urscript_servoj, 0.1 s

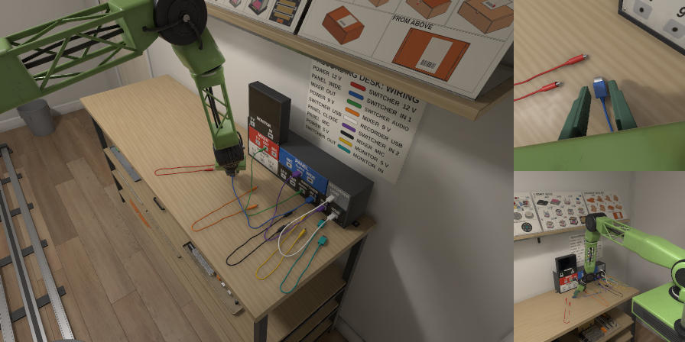R joints -6 75 95 -68 -29 16, 930 196 840, 29 48 -83, 86 -51 0, 31. Torso joints 971. Base. Camera 483 -692 1676, 41 65 -65, 85 -53 1
servoj([-0.0987, 1.3097, 1.6577, -1.1788, -0.5122, 0.2824])
rq_move(180)
set_torso([0.971])
set_base([0.000, 0.000, 0.0000])

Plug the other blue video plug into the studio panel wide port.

servoj([-0.1006, 1.3240, 1.6482, -1.1626, -0.5107, 0.2673])
